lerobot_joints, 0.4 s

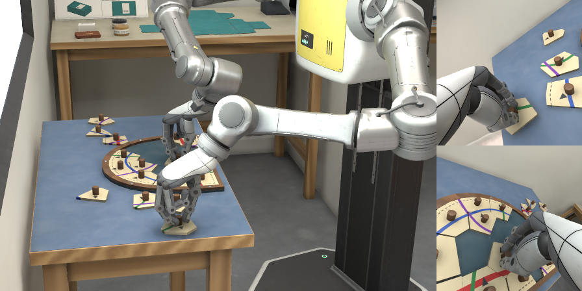R joints 93 10 -93 75 -105 101 -35, 550 74 29, 0 0 -100, 48 -88 0, 7, tips 17 39 135, 26 63 136, 6 61 136, -11 45 65. L joints 34 63 -40 106 48 -60 37, 677 368 28, 0 0 -100, -98 18 0, 7, tips 16 -38 135, 26 -61 136, 7 -60 136, -11 -44 66. Torso joints 660. Base. Camera 1172 1552 679, -41 -84 -36, -90 44 1
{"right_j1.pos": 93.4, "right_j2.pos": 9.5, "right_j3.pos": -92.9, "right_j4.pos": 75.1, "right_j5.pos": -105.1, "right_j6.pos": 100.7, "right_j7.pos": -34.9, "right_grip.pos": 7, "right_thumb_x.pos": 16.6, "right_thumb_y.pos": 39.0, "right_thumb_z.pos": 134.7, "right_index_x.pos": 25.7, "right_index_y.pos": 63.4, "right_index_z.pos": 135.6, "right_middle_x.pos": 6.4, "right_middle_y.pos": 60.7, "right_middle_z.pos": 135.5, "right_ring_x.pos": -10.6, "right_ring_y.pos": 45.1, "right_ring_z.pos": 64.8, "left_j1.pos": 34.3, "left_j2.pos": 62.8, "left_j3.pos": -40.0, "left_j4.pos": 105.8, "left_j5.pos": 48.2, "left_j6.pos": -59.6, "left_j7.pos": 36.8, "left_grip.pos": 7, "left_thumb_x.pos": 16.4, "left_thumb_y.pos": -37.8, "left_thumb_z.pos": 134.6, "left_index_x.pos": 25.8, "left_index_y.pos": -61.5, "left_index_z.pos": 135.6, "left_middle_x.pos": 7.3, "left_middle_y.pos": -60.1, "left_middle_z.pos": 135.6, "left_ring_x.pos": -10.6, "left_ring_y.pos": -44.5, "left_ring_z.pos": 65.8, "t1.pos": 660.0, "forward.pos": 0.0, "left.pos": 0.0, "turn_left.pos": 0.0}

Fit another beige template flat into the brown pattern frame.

{"right_j1.pos": 93.5, "right_j2.pos": 9.2, "right_j3.pos": -93.1, "right_j4.pos": 74.9, "right_j5.pos": -105.3, "right_j6.pos": 100.9, "right_j7.pos": -34.7, "right_grip.pos": 10, "right_thumb_x.pos": 16.6, "right_thumb_y.pos": 37.7, "right_thumb_z.pos": 134.4, "right_index_x.pos": 25.8, "right_index_y.pos": 65.6, "right_index_z.pos": 135.6, "right_middle_x.pos": 6.4, "right_middle_y.pos": 63.1, "right_middle_z.pos": 135.5, "right_ring_x.pos": -10.6, "right_ring_y.pos": 45.1, "right_ring_z.pos": 64.9, "left_j1.pos": 37.0, "left_j2.pos": 65.1, "left_j3.pos": -39.3, "left_j4.pos": 108.9, "left_j5.pos": 54.0, "left_j6.pos": -60.9, "left_j7.pos": 32.3, "left_grip.pos": 0, "left_thumb_x.pos": 16.4, "left_thumb_y.pos": -42.6, "left_thumb_z.pos": 133.5, "left_index_x.pos": 25.1, "left_index_y.pos": -59.5, "left_index_z.pos": 135.2, "left_middle_x.pos": 7.1, "left_middle_y.pos": -57.2, "left_middle_z.pos": 134.4, "left_ring_x.pos": -10.5, "left_ring_y.pos": -44.5, "left_ring_z.pos": 66.0, "t1.pos": 660.0, "forward.pos": 0.0, "left.pos": 0.0, "turn_left.pos": 0.0}
